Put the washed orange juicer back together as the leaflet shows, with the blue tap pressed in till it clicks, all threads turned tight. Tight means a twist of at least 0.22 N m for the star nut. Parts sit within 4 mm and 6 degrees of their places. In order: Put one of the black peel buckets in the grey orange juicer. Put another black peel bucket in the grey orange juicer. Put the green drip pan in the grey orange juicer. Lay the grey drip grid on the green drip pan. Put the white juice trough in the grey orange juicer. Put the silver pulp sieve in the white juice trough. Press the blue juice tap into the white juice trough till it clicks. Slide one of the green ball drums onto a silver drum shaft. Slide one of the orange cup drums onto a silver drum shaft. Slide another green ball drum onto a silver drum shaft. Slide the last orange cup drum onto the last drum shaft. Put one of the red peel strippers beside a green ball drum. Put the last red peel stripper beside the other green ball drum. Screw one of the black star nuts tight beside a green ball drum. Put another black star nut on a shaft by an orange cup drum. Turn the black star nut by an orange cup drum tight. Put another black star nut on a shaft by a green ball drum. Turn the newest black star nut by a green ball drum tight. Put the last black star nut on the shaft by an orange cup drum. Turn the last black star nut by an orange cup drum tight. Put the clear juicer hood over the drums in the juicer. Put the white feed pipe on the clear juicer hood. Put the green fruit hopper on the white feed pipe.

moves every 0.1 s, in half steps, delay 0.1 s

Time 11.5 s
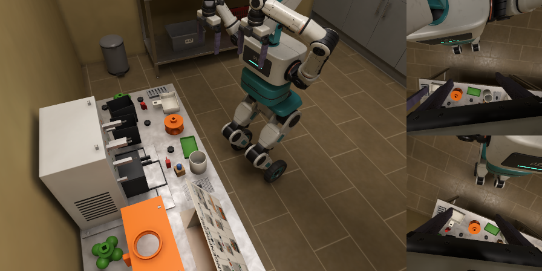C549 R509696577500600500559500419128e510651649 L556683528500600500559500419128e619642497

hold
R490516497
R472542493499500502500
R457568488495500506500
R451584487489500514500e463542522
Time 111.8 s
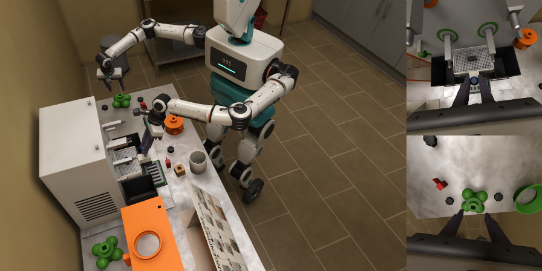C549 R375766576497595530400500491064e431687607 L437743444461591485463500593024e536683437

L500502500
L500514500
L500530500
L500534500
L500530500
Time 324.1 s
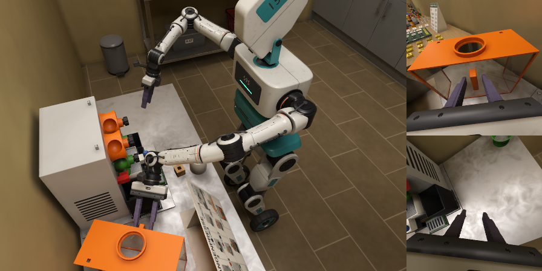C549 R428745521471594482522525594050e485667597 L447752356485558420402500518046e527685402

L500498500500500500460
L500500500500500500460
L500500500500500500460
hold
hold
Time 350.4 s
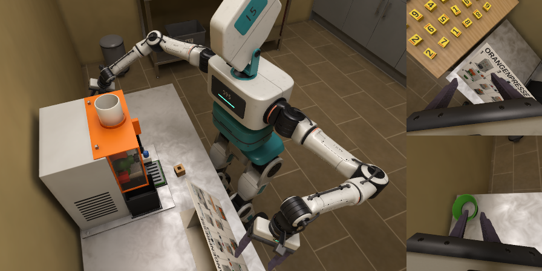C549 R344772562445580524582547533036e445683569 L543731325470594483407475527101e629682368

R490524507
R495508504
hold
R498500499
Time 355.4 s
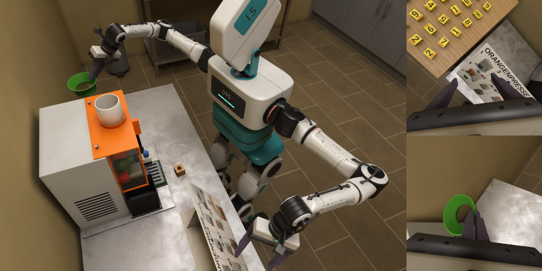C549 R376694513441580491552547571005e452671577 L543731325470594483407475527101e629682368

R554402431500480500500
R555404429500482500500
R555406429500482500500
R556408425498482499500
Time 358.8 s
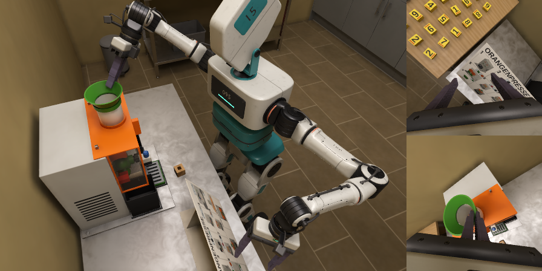C549 R420659449453580462516550585005e445642541 L543731325470594483407475527101e629682368

hold
R500502500500500500500
hold
hold
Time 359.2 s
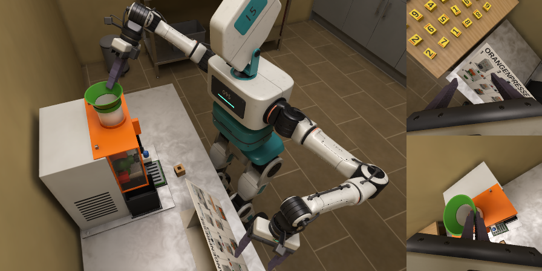C549 R420659449453579461516551585005e445642541 L543731325470594483407475527101e629682368

R500502500501500498515
hold
hold
hold
hold
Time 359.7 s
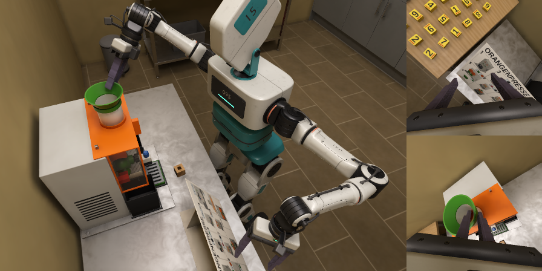C549 R420659449454580461516550585020e445642541 L543731325470594483407475527101e629682368

hold
R500494503
R513476512
R522456524499500502500
R513458547
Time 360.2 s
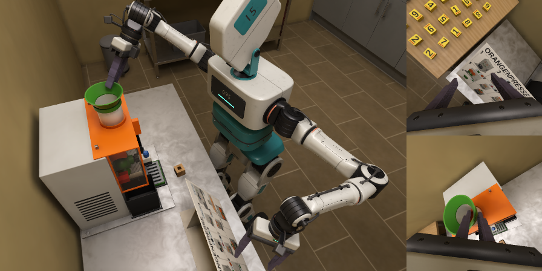C549 R421656451454580461516550585020e446640542 L543731324470594483407475527101e629682368

R493474570e511506548
R473492587e508522563
R461502593e504536568
R463506582
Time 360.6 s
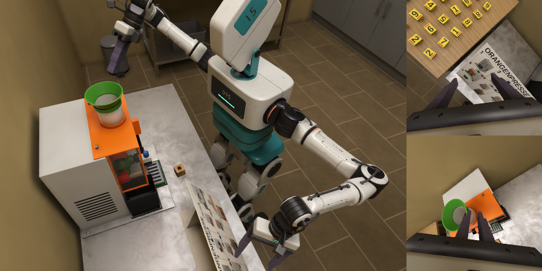C549 R419651467453579461516551585020e448645555 L543730325470594483407475527101e629682368

R471504566
R482502544
R491502526
R494500511
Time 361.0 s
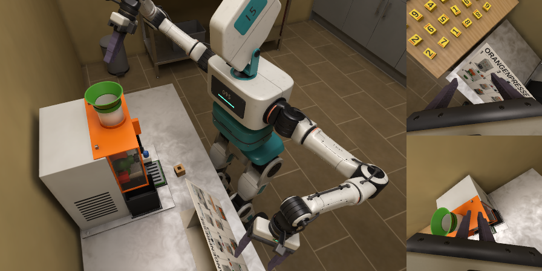C549 R413652480453579461516551585020e448650561 L543730325470594483407475527101e629682368

R498500503
hold
hold
hold
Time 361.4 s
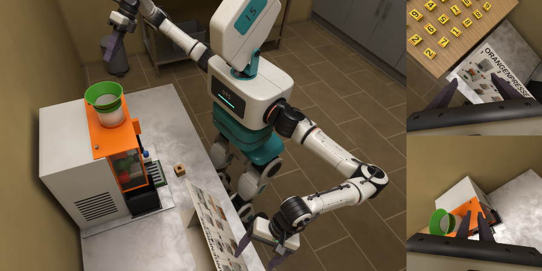C549 R413652481453579461516551585020e448650562 L543731325470594483407475527101e629682368

hold
hold
hold
hold
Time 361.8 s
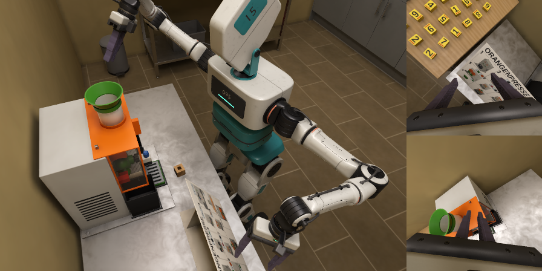C549 R413652481453579461516551585020e448650562 L543731325470594483407475527101e629682368

hold
hold
hold
hold
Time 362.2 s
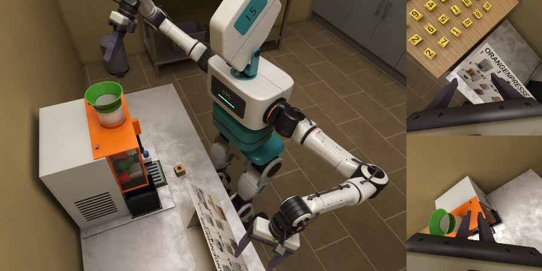C549 R413652481453579461516551585020e448650562 L543731325470594483407475527101e629682368

done
